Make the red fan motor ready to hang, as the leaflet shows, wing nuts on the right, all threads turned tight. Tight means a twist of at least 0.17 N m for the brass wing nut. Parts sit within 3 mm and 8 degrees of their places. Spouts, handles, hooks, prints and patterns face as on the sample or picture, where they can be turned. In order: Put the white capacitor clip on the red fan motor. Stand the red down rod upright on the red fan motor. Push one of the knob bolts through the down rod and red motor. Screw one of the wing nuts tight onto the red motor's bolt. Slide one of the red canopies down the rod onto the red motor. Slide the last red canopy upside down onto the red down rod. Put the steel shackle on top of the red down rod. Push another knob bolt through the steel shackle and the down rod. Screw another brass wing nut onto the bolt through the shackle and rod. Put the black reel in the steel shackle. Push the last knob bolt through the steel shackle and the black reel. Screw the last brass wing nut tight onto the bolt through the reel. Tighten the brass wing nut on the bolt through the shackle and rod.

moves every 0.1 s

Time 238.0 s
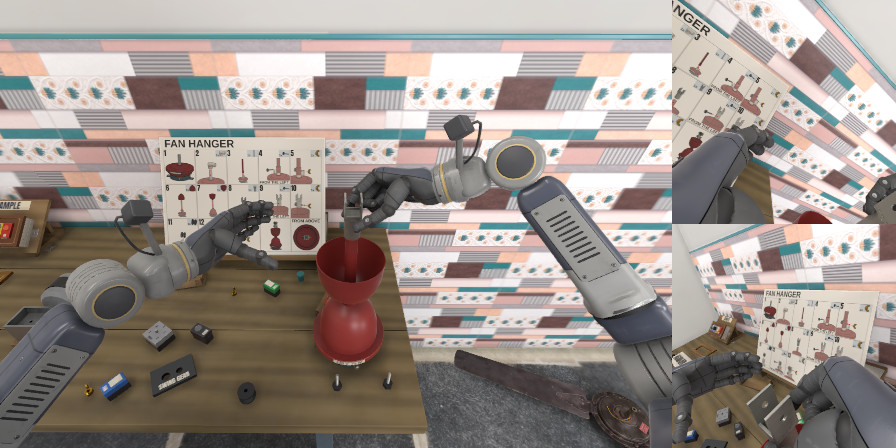C536 R508570351428562470456493590011t515529624i515567625m507545563r490543556l478541551e599586294 L475578351596521519520500402096t515530612i521377613m504376614r488376611l471381590e389606261 E500536

hold
hold
hold
R500501499500499501500
R500504499499498501500
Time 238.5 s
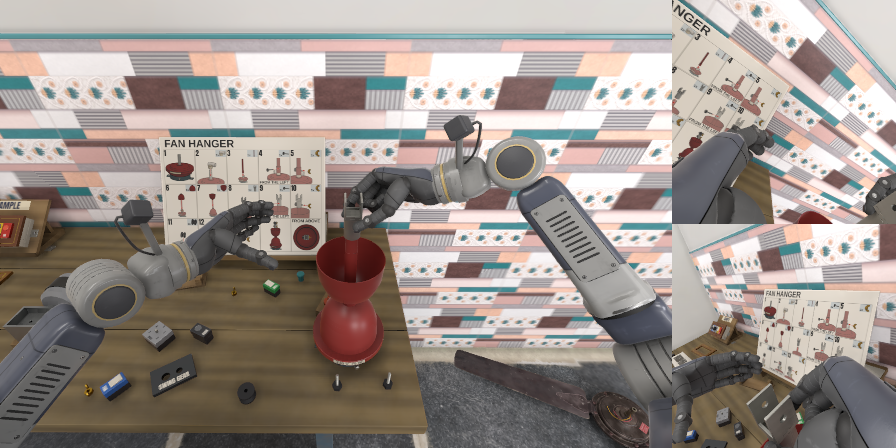C536 R508570352428562469456493590011t515529624i515567625m507545563r490543556l478541551e598586294 L475578352596521519520500402096t515530612i521377613m504376614r488376611l471381590e389606261 E500536

R500507499
R500509499499498500500
R500509499
R500508499
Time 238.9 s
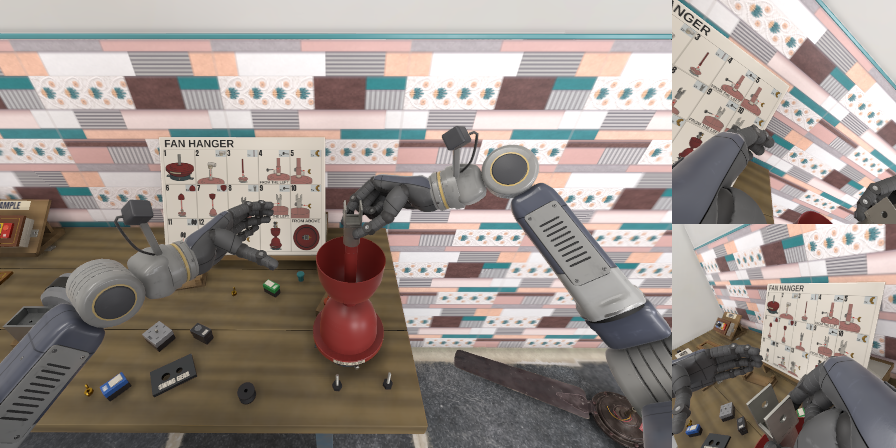C536 R507574352428561466454494588011t515529624i515567625m507545563r490543556l478541551e597588294 L475578352596521519520500402096t515530612i521377613m504376614r488376611l471381590e389606261 E500536

R501505499
R501503499
hold
R500500498
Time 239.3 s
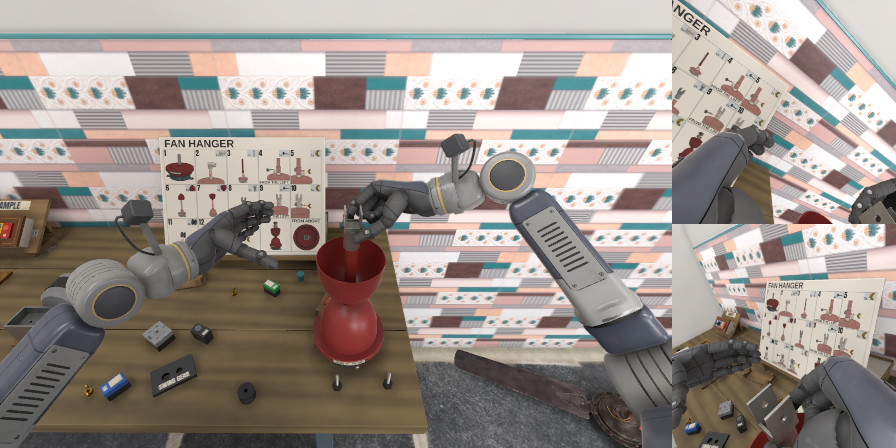C536 R508576352428561466454494588011t515529624i515567625m507545563r490543556l478541551e597590293 L475578351596521519520500402096t515530612i521377613m504376614r488376611l471381590e389606261 E500536

hold
hold
Rt501509498i502490498
Rt500503499i500496499
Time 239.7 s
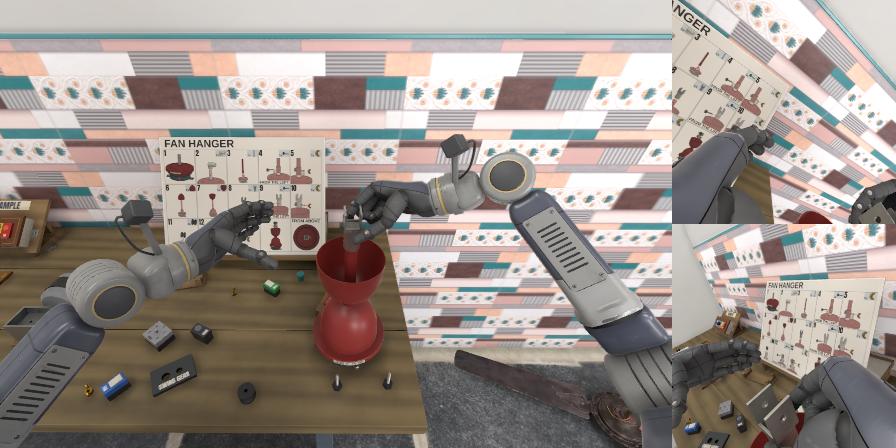C536 R508576351428561466454494588011t515529624i515567625m507545563r490543556l478541551e597590293 L475578351596521519520500402096t515530612i521377613m504376614r488376611l471381590e389606261 E500536

Rt500499500i500501500
Rt500498500i500502500
Rt500497500i500503500
R500500499t500496500i500504500
Rt500487500i500510500m500499505r500498503l501499504
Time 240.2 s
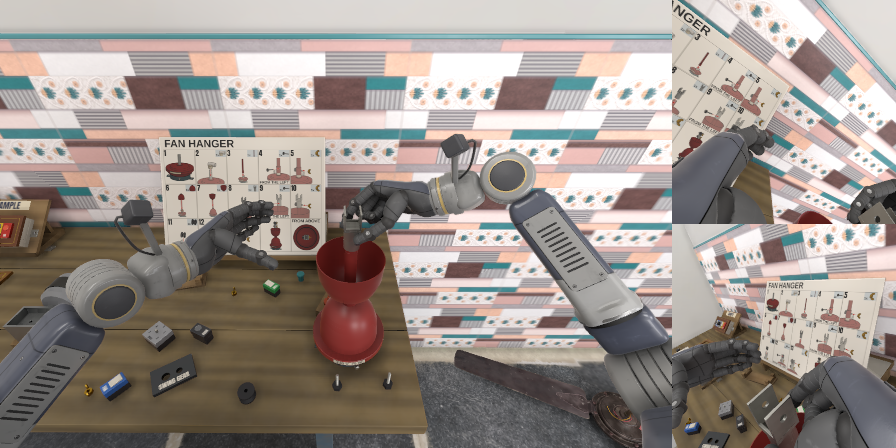C536 R507576351428561466454494588017t514526624i515571625m507545563r490543556l478541551e597590293 L475578352596521519520500402096t515530612i521377613m504376614r488376611l471381590e389606261 E500536

Ri500508500m500498507r500497504l500499503
Rm500499509r500499505l501498506
Ri500502500r500499503l500499503
Rm500501504l500500503
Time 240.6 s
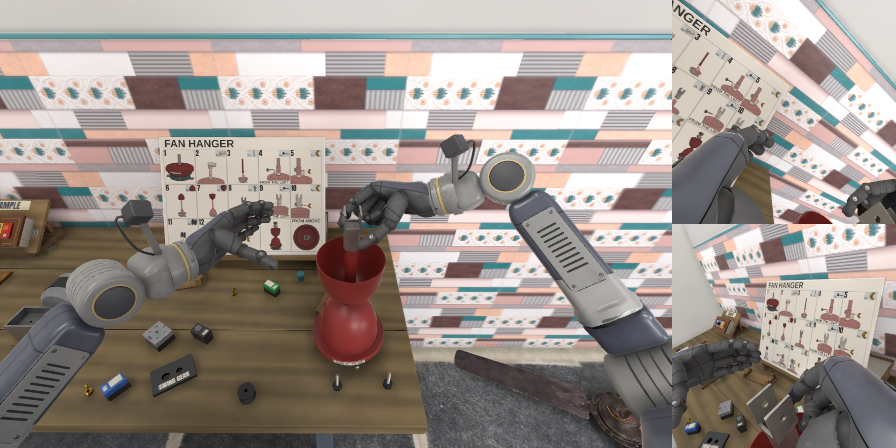C536 R507577352428561466454494588031t514515624i515579625m507543572r490541561l478539556e597590293 L475578352596521519520500402096t515530612i521377613m504376614r488376611l471381590e389606261 E500536

Rr500500502l500500502
Rm499500502r500500502
Rr500500502l501500502
Rm500500501r500500502
Rr500500502l501500501
R501499499r500500502
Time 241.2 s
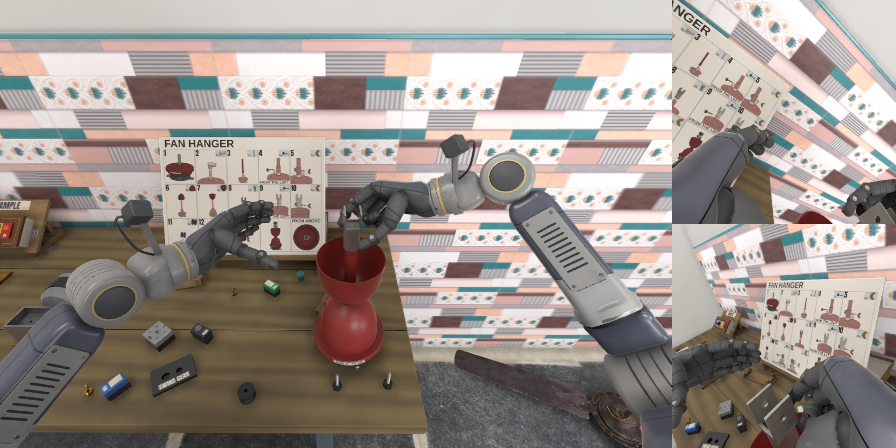C536 R507577352428561466454494588032t514514624i515579625m506543574r490540565l479540559e597590293 L475578352596521519520500402096t515530612i521377613m504376614r488376611l471381590e389606261 E500536

R502498500
R504496501
R508493502
R513489505
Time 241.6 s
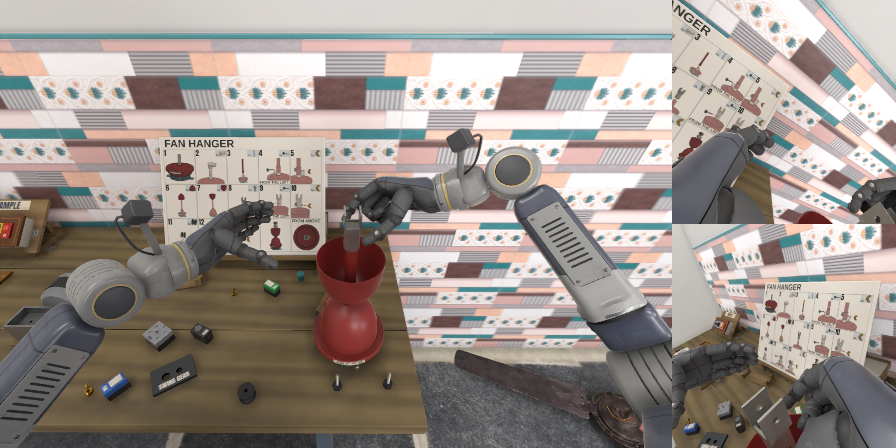C536 R510574353428561466454494588032t514514624i515579625m506543574r490540566l479539559e598589294 L475578352596521519520500402096t515530612i521377613m504376614r488376611l471381590e389606261 E500536

R520482508
R525478510e505482503
R523480510e504483503
R517485507e502487503
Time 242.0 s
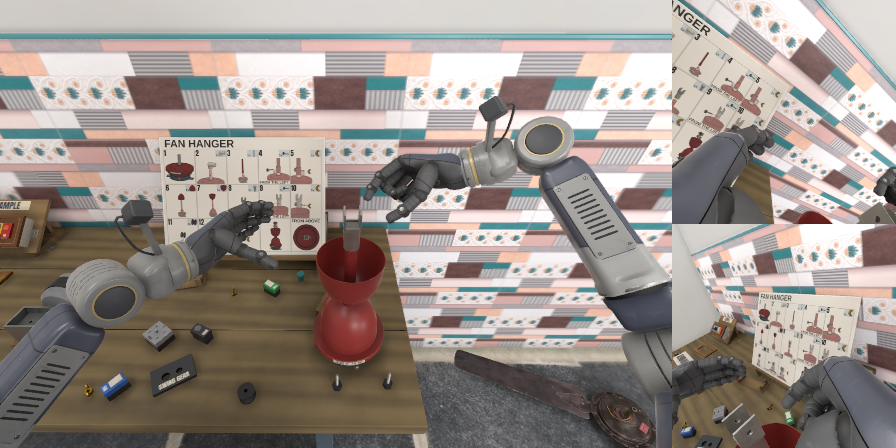C536 R520566357428561466454494588032t514514624i515579625m506543574r490540566l479539559e599583295 L475578352596521519520500402096t515530612i521377613m504376614r488376611l471381590e389606261 E500536

R508492503
hold
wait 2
Rt500497501i500504501
Rt500489501i500513501
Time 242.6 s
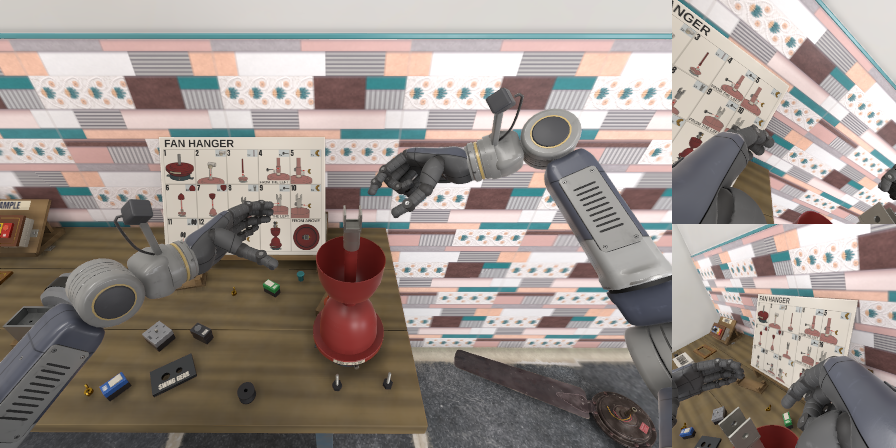C536 R521565358428561466454494588035t514512625i515582626m506543574r490540566l479539559e600581295 L475578351596521519520500402096t515530612i521377613m504376614r488376611l471381590e389606261 E500536

Rt500481500i500520500
R501499499t501478498i501521498
Rt501483498i501514498
hold
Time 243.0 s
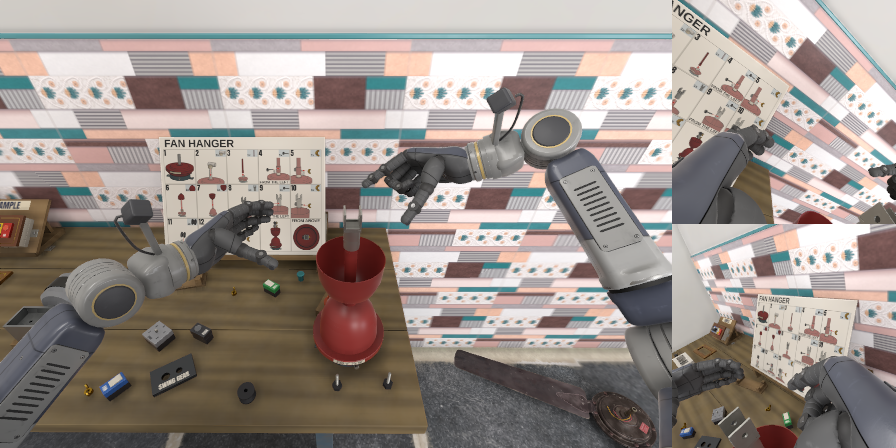C536 R521565358428561466454494588070t515489623i515605624m506543574r490540566l479539559e600581295 L475578352596521519520500402096t515530612i521377613m504376614r488376611l471381590e389606261 E500536

hold
hold
R503505496500502499500t500504501i500496501 L494498500499500505500
R507512492500505497500t500512501i500488501 L487496501497501512500
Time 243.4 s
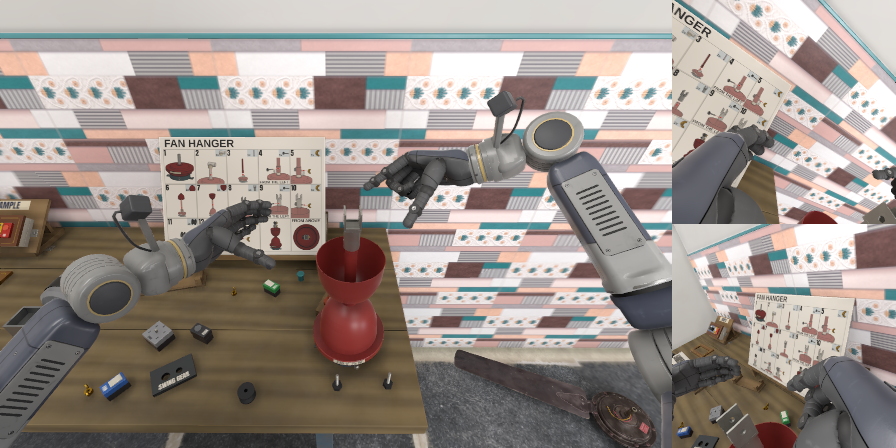C536 R522567357428562468456495589067t515490624i516600625m506543574r490540566l479539559e600581294 L473578352595526519520500402096t515530612i521377613m504376614r488376611l471381590e388605261 E500536

R512522487500510494500t500514501i500488500 L480493502496501518500
R516532482500514492500t500513498 L476492503496501523500
R518542478500516490500t500511493i500491489e523519464 L475491503496501526500e483446512
R518548476500518489500t500512485i500488482e521518460 L475491503495501526500e487445512
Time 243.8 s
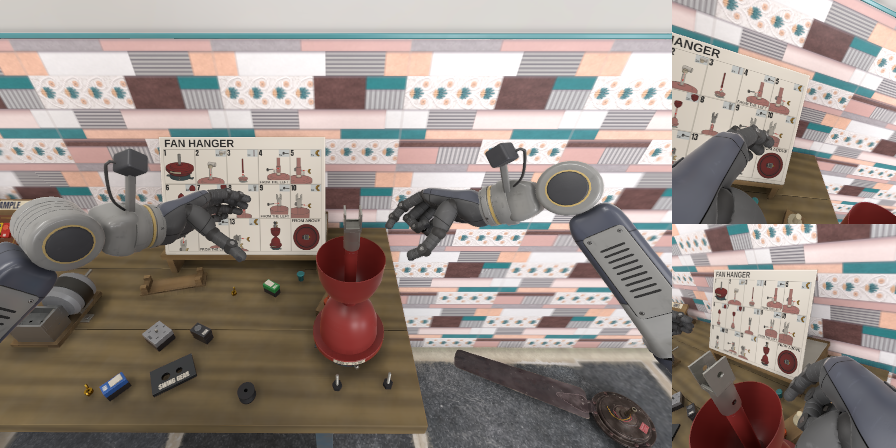C536 R529583350432571483476500597042t516507620i516585621m506543574r490540566l479539559e609589282 L462576354579559515518500402096t515530612i521377613m504376614r488376611l471381590e380585266 E500536

R516552475500518488500t500511485i500489484e516520460 L475491504495501525500e493449511
R512553475500517489500t501511488i501491491e509521463 L476492504495501524500
R508553475500516490500t501512495i501490498e503523466 L480494503496501520500
R505554475500515490500t502513498i502488500e498526468 L486495502498500515500
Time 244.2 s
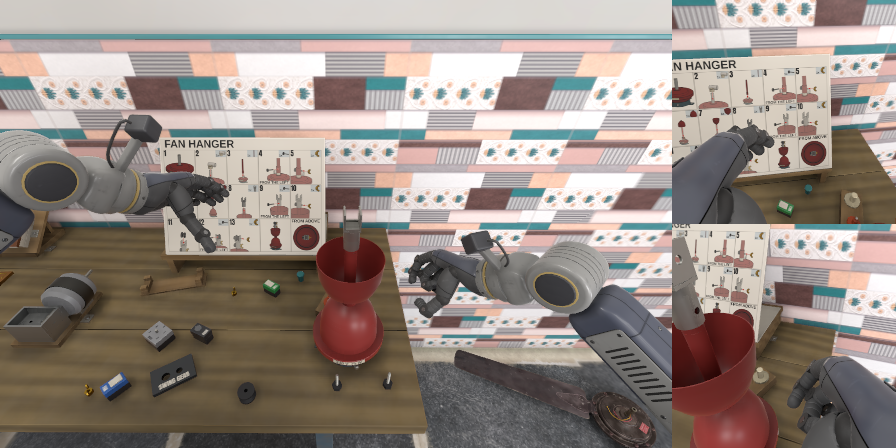C536 R534607340441581500502502600021t517522607i517571608m506543574r490540566l479539559e614599264 L451574355556582509517499401096t515530612i521377613m504376614r488376611l471381590e378565270 E500536

R502554474500513491500t500502499i500499499e493528469 L493497501499500508500
R500552474500512492500t500497500i500498500e488529468
R499547477500510493500t500503500i500497500e485527470
R499540480500508494500t500497500i501496500m500500499e486522473
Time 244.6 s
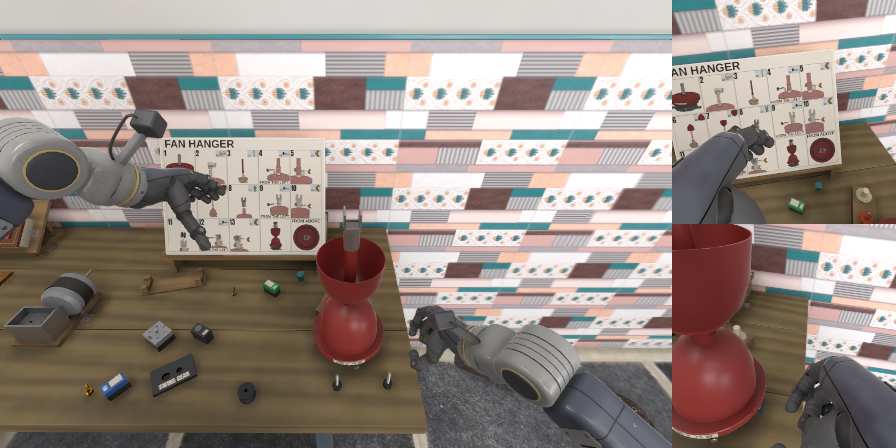C536 R534630330451586509520501598015t517525607i517567608m507543574r490540566l479539559e609612249 L450573356552585509517500401096t515530612i521377613m504376614r488376611l471381590e378562271 E500536

R499528485500505495500t500501500m499500500
R499517490500503497500t500503500i500499500
R500509495t501504500
Rt501505500
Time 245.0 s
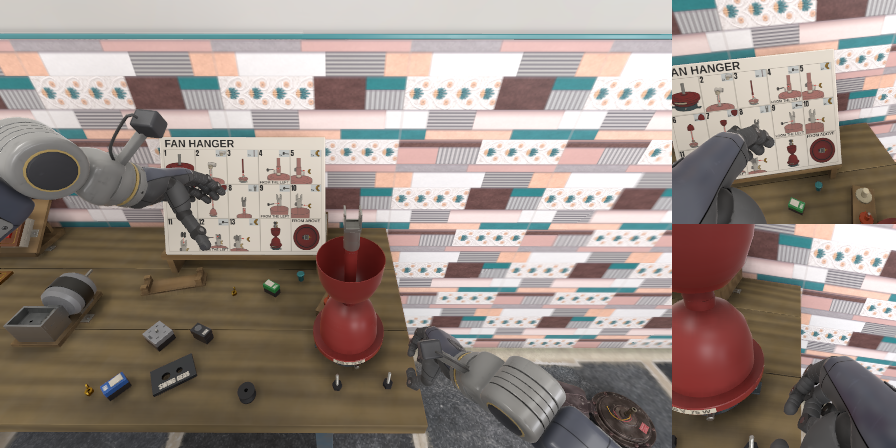C536 R534636327454588512524500597012t517527607i518565608m506543574r490540566l479539559e606616243 L450573356553585509517500401096t515530612i521377613m504376614r488376611l471381590e379562271 E500536

Rt500501499i500497499m501500500
Rt500502500i500499500
Rt500501499i500497499
Rt500501500i500501500
hold
R501500499
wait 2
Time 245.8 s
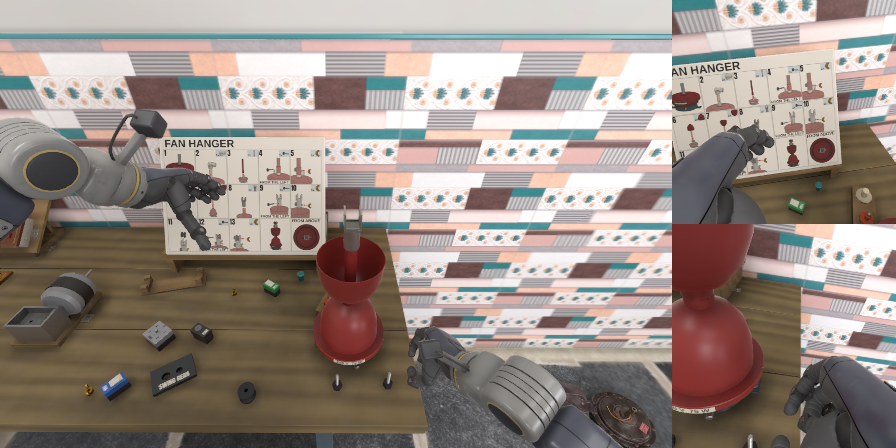C536 R534636327454588511524500597010t517530606i518565607m507543574r490540566l479539559e606616243 L450573356553585509517500401096t515530612i521377613m504376614r488376611l471381590e378562271 E500536

hold
R497506500
R492514501500501500500
R488521502
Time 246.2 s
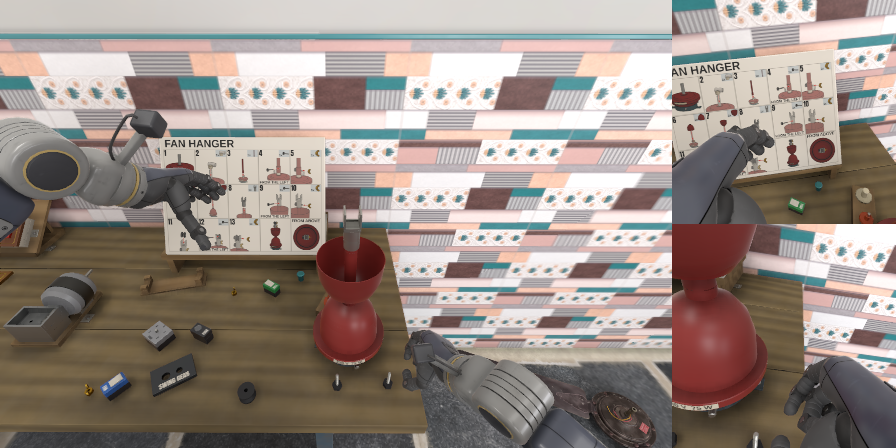C536 R532640327454588511524500597010t517530606i518565607m507543574r490540566l479539559e604618242 L450573356553585509517500401096t515530612i521377613m504376614r488376611l471381590e378562271 E500536

R486524502
R488522502
R491518501
R494513500
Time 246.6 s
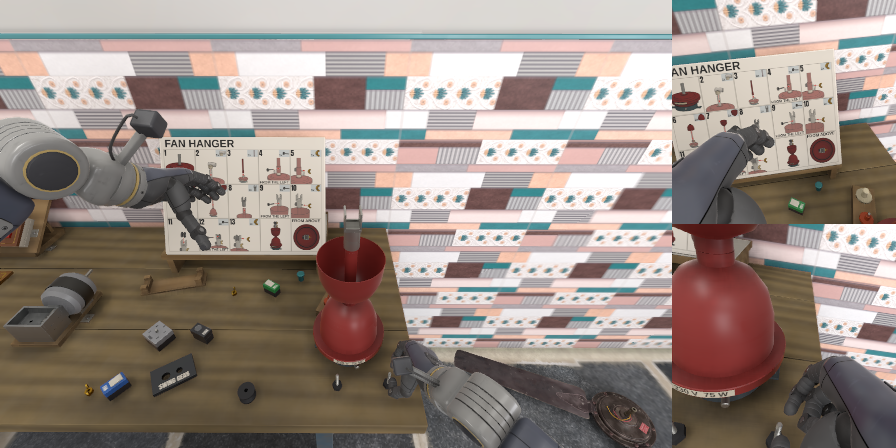C536 R527650328454588511524500597010t517530606i518565607m507543574r490540566l479539559e600622242 L450573356553585509517500401096t515530612i521377613m504376614r488376611l471381590e379562271 E500536

R496508500500501500500
R498504500
hold
R500500499
hold
Rt500504500i500496500
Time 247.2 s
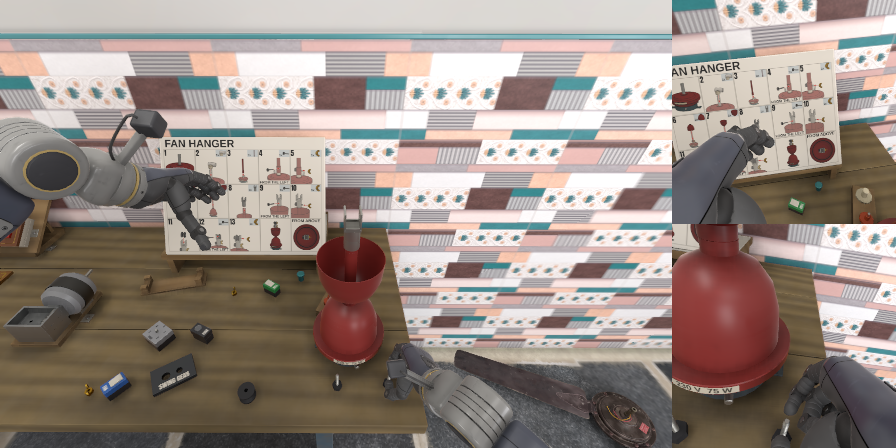C536 R526652329455588512525500597010t517530606i518565607m507543574r490540566l479539559e598623242 L450573356553585509517500401096t515530612i521377613m504376614r488376611l471381590e379562271 E500536

Rt500505500
Ri500496500
Ri500495500
hold
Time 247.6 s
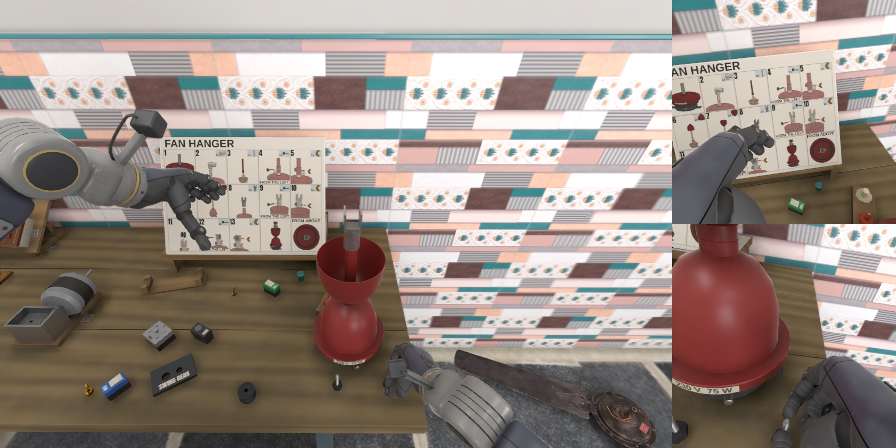C536 R526652329455588512525500597003t517534606i518560608m507543574r490540566l479539559e598623242 L450573356553585509517500401096t515530612i521377613m504376614r488376611l471381590e379562271 E500536

Rt500501500i500495500
Rt500502500i500495500
Ri500495500
Rt500503500i500495500
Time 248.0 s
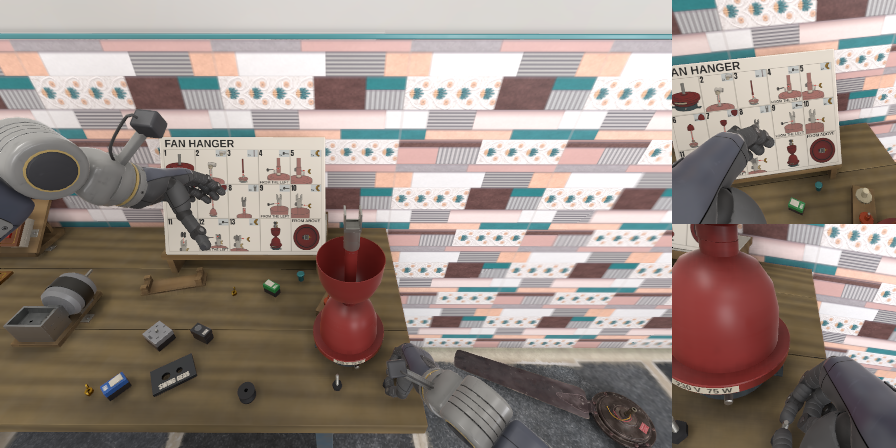C536 R526652329455588512525500597000t517536606i519555608m507543574r490540566l479539559e598623242 L450573356553585509517500401096t515530612i521377613m504376614r488376611l471381590e379562271 E500536

Rt500498500i500499500
Rt500501499i500498499
Rt501504497i501496497m500500497r500500497l500500498
Rt501506497i501495497
